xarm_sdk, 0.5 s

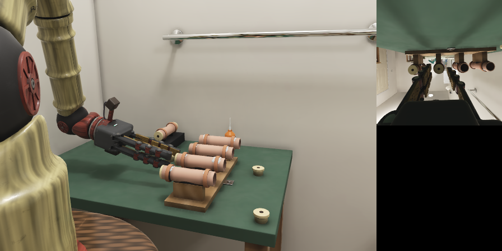R 499 -153 71, -38 -89 -25, 92 -39 0, 44. Camera -233 -183 336, 97 -3 -26, -4 -100 -2
arm.set_servo_cartesian([498.6, -152.6, 70.9, -180.0, 75.6, 67.1])
arm.set_gripper_position(283)

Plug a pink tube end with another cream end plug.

arm.set_servo_cartesian([597.8, -68.2, 81.9, -180.2, 51.6, 66.9])
